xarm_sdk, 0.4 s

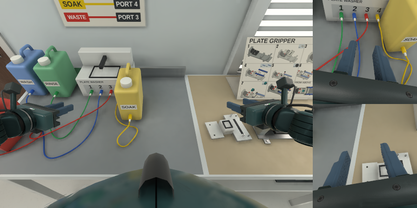R 452 -278 201, 82 21 -54, 24 -97 0, 52. L 445 309 193, 81 -25 -52, -29 -96 2, 29. Base. Head 0 48. Camera 108 0 581, 67 0 -74, 0 -100 0
right.set_servo_cartesian([452.3, -277.7, 200.9, -179.8, -57.4, 14.0])
right.set_gripper_position(400)
left.set_servo_cartesian([445.0, 309.1, 193.1, 177.8, -58.4, -14.7])
left.set_gripper_position(220)
base.move(0.0, 0.0, 0.0)
head.move(0.0, 48.0)

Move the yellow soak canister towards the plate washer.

right.set_servo_cartesian([442.3, -318.4, 188.8, -179.2, -57.9, 15.5])
left.set_servo_cartesian([445.1, 309.2, 193.0, 177.8, -58.3, -14.7])
base.move(0.1, 0.0, 0.0)
